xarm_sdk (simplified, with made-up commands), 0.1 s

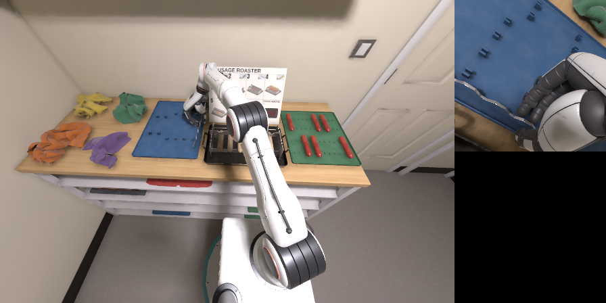R 707 355 890, -2 -22 -97, 3 97 -22, 17, tips 22 47 177, 34 85 178, 9 86 178, -14 57 94, -30 55 85. Base. Head 3 53. Camera 17 162 1535, 60 3 -80, 5 -100 0
arm.set_servo_cartesian([707.1, 355.4, 890.2, -167.1, -0.5, 178.1])
arm.set_gripper_position(105)
arm.move_thumb(21.5, 47.5, 176.9)
arm.move_index(34.1, 85.3, 178.4)
arm.move_middle(8.8, 85.9, 177.7)
arm.move_ring(-14.1, 57.0, 94.1)
arm.move_little(-30.4, 55.5, 84.7)
base.move(0.0, 0.0, 0.0)
head.move(3.0, 53.1)

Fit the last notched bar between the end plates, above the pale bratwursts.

arm.set_servo_cartesian([707.1, 356.3, 889.9, -167.1, -0.5, 178.0])
arm.set_gripper_position(57)
arm.move_thumb(21.5, 53.4, 176.9)
arm.move_index(34.1, 79.3, 178.4)
arm.move_middle(8.8, 80.9, 177.8)
arm.move_little(-29.6, 55.5, 84.1)
base.move(0.0, 0.1, 0.0)
